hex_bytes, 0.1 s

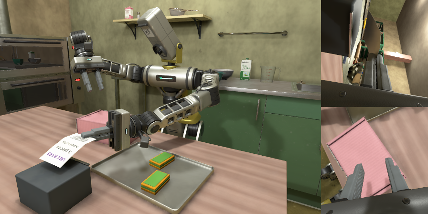R -248 151 807, 35 87 -36, -72 0 -70, 37. L -193 230 525, -78 -3 -63, 2 -100 1, 0. Base. Camera 1201, 0 27 96, 100 -1 0

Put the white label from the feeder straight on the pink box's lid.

800800800800800800A8D74B8B379476480E7EBFF2800800800
